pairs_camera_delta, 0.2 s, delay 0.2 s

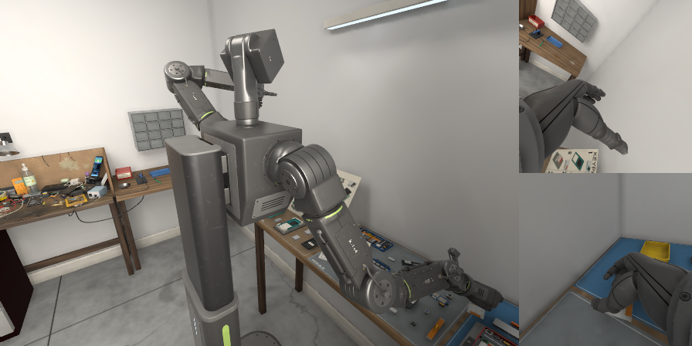R 685 372 739, 55 45 71, 70 23 -68, 25, tips 12 13 104, 13 65 105, 5 36 62, -8 34 55, -18 32 50. L 39 -363 1165, 73 -5 69, 68 -8 -73, 81, tips 13 10 103, 18 -89 104, 3 -90 105, -11 -90 102, -24 -88 86. Base. Camera 1439, -3 -94 -35

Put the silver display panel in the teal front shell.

R: position x=-2 y=-2 z=-3 rotation rx=+0.4 ry=+0.1 rz=-0.2 grip=+1 thumb thumb_x=+1 thumb_y=+0 thumb_z=+0 index index_x=+0 index_y=+0 index_z=+0 middle middle_x=+0 middle_y=+0 middle_z=+0 ring ring_x=+0 ring_y=-1 ring_z=+0 little little_x=+0 little_y=+0 little_z=+0 | L: position x=+0 y=+0 z=+0 | base forward=+0 left=+0 turn_left=+0.0
